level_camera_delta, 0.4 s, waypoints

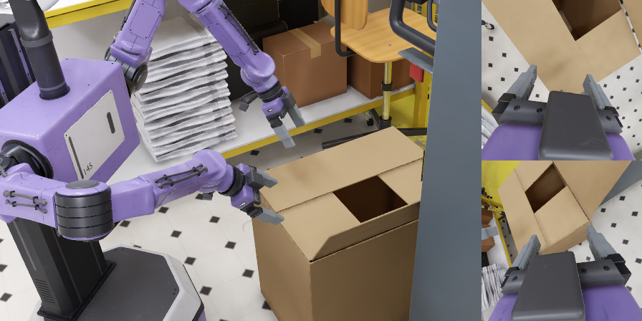R -19 917 1078, 65 71 27, 7 30 -95, 94. L 50 924 1368, 40 90 -15, -35 0 -94, 94. Camera 1591, -6 59 80, 99 11 0

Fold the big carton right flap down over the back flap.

done
